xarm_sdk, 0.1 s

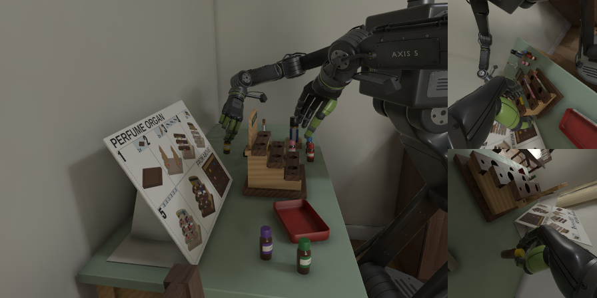R 537 -197 886, 42 1 -91, -3 100 0, 13, tips 15 33 124, 23 62 126, 7 60 125, -10 41 57, -21 41 51. L 356 146 993, 39 -17 -90, 33 94 -3, 53, tips 15 -13 125, 21 -81 126, 4 -80 125, -12 -81 122, -27 -83 109. Base. Camera 594 846 1185, -4 -95 -31, -100 5 -4
right.set_servo_cartesian([537.2, -197.0, 886.2, -179.8, 24.8, -178.2])
right.set_gripper_position(117)
right.move_thumb(15.0, 32.6, 124.0)
right.move_index(23.4, 62.1, 125.7)
right.move_middle(6.6, 59.6, 124.9)
right.move_ring(-9.5, 41.0, 56.9)
right.move_little(-21.2, 41.1, 51.4)
left.set_servo_cartesian([355.7, 145.8, 993.0, -177.8, 25.2, 161.4])
left.set_gripper_position(466)
left.move_thumb(15.0, -13.0, 124.6)
left.move_index(20.7, -80.9, 125.8)
left.move_middle(3.7, -80.3, 125.3)
left.move_ring(-12.4, -80.6, 121.8)
left.move_little(-27.1, -82.9, 108.8)
base.move(0.0, 0.0, 0.0)

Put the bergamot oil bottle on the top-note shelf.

right.set_servo_cartesian([538.1, -197.0, 919.8, -179.8, 25.0, -178.2])
right.set_gripper_position(1)
right.move_thumb(16.0, 38.1, 123.0)
right.move_index(22.6, 57.3, 124.4)
right.move_middle(6.3, 56.3, 123.5)
right.move_ring(-10.5, 42.9, 56.6)
right.move_little(-20.8, 41.1, 51.3)
left.set_servo_cartesian([355.7, 145.6, 993.1, -177.8, 25.2, 161.4])
left.set_gripper_position(464)
left.move_thumb(15.0, -12.9, 124.7)
left.move_index(20.6, -81.1, 125.8)
left.move_middle(3.7, -80.7, 125.3)
left.move_little(-27.5, -83.3, 109.1)
base.move(-0.1, 0.2, 0.0)
